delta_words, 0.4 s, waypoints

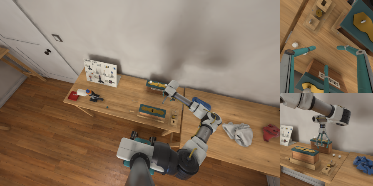R 274 1094 462, -1 100 -2, -99 -1 16, 89, tips 0 -51 200, 43 24 200, -46 26 200. Base. Camera 1246, 0 89 45, 100 0 0

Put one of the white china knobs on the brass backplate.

R right 73 down 53 away 54 tipaway 1 ccw 53 close 30t500516500i488494500m513492500
